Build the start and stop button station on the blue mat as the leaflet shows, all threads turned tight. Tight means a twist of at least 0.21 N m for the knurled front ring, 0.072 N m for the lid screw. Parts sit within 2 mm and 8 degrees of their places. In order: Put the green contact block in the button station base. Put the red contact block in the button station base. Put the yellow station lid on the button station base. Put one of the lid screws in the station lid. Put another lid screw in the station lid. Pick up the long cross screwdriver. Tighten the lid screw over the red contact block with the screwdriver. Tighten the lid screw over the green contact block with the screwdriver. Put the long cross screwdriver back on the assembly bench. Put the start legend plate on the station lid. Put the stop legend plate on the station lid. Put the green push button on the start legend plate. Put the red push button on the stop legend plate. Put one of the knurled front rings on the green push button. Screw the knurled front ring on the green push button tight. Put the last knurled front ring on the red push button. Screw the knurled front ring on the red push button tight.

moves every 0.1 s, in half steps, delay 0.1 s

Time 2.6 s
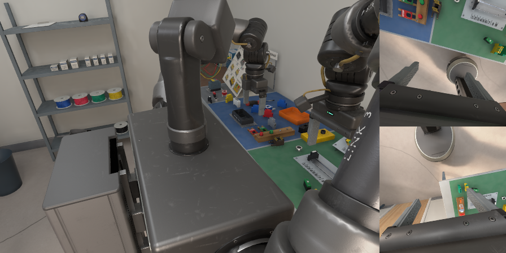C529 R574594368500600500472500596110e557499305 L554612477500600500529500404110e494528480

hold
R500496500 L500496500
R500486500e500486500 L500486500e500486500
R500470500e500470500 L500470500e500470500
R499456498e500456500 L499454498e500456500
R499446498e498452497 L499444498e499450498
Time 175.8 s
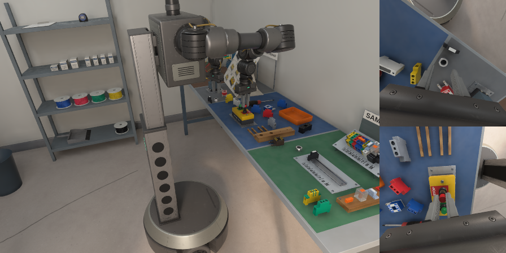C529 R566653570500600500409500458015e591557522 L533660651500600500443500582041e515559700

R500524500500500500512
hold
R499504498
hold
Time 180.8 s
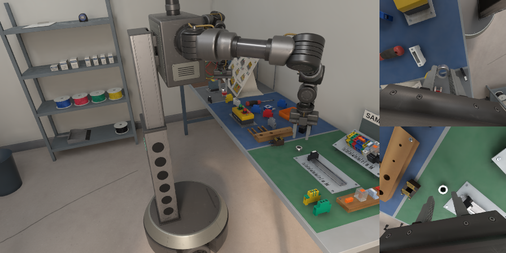C529 R613660492500600500591500458041e587554450 L543649626500600501402500518029e538553682

L539496411499414498500
L536496411500416500500
L539496411500416500500
L538496410500416500500e547486408
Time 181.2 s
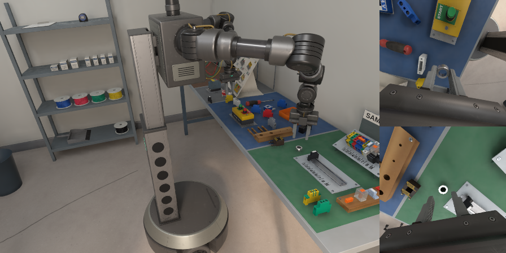C529 R613660492500600500591500458041e587554450 L551648609500600500408500462029e550553665

L538498410499416498500e541480407
L539496411499416498500
L537500415500420500500
L528516434500436500500
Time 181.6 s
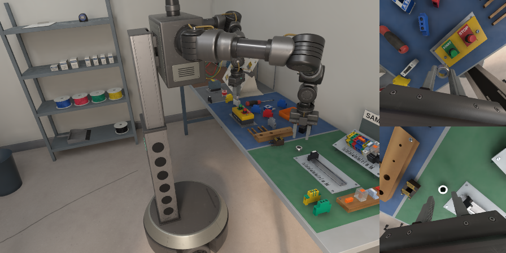C529 R613660492500600500591500458041e586554450 L559648591500600500443500418029e558551647

L518530454499456498500
L509524478499478498500
L502510493
hold
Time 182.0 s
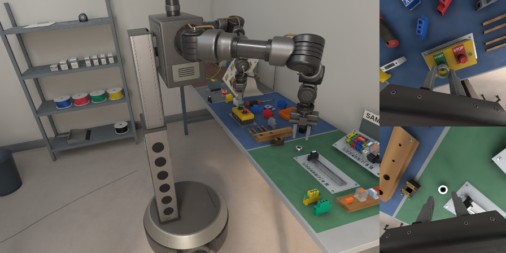C529 R613660492500600500591500458041e586554450 L562652583500600500467500406029e560557637

hold
L500500500
L500510500
L500528503
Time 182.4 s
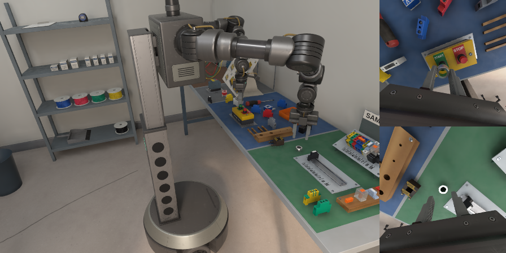C529 R612660492500600500591500458041e586554450 L562652583500600500467500406029e560557637

L498536504501500502500
L500530503
L500518500
hold
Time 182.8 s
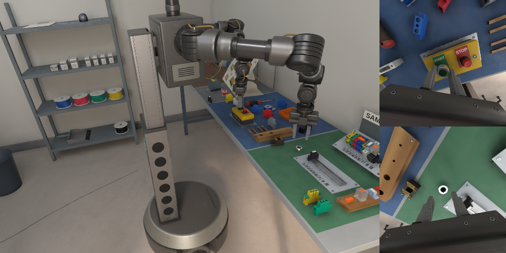C529 R612660492500600500591500458041e586554450 L562657583499600501467500406029e560561637

hold
hold
L500502500
L500496500
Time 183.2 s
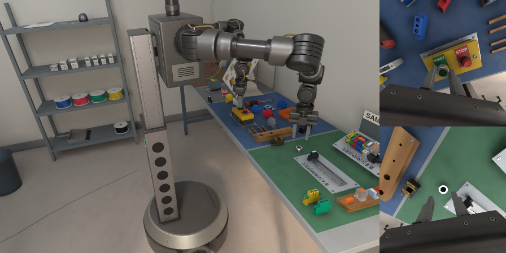C529 R612660492500600500591500458041e587554450 L562657583500600501467500406029e560561637

L499494498
L497496500
L497502500
L497506500
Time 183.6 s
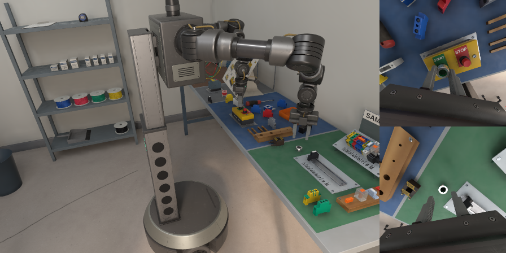C529 R613660492500600500591500458041e586554450 L562657583500600501467501406029e560561637

L500508500
L500508500
hold
hold
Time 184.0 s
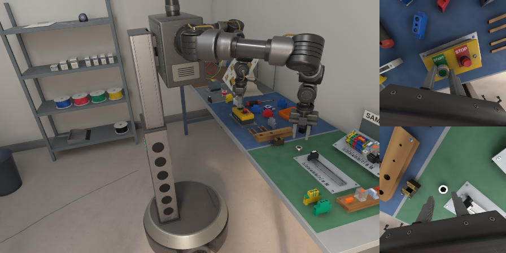C529 R612660492500600500591500458041e586554450 L562658583500600501467501406029e560562637

hold
L500500500498500501500
L500496500e501488502
L501496502e500492500
Le500494500
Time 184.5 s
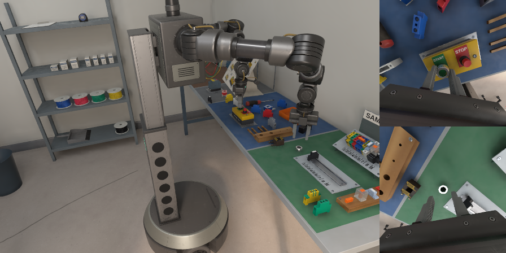C529 R613660492500600500591500458041e586554450 L562658583500600500467500406029e560561637

L498504501
L500510500
hold
hold
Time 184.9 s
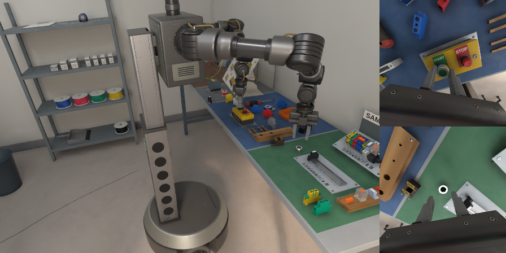C529 R612660492500600500591500458041e587554450 L562658583499600500467500406029e560561637

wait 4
L498500501
hold
hold
hold
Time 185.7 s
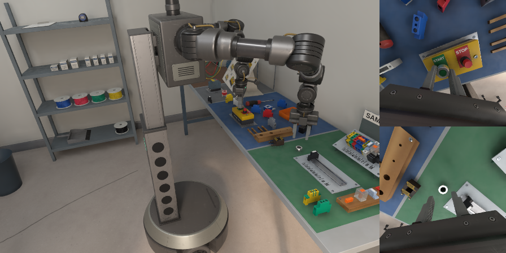C529 R613660492500600500591500458041e587554450 L562658583500600500467500406029e560562637

L498504501
L498510501500508500500
L500508500500548500500
L500504500500594500500
L498502501500620500500e506472485
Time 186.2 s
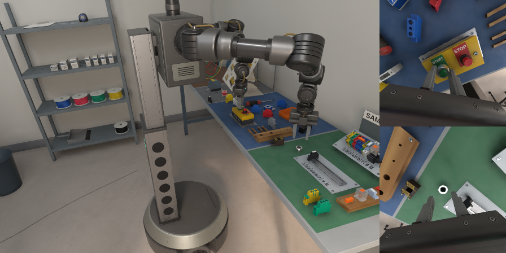C529 R613660492500600500591500458041e587554450 L562660583500600500449500414029e560562637

L498502501500628500500
L498502501500628500500
L498502501500628500500e504476482
L498502501500628500500
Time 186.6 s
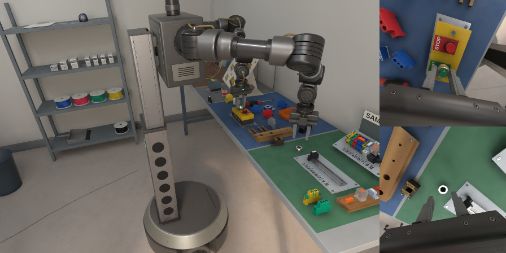C529 R613660492500600500591500458041e587554450 L562660583500600500402500482029e561557634

L498502501500630500500
Re499500498 L498502501500628500500e505472479
Re500498500 L498502501500630500500e502488489
L498502501500628500500
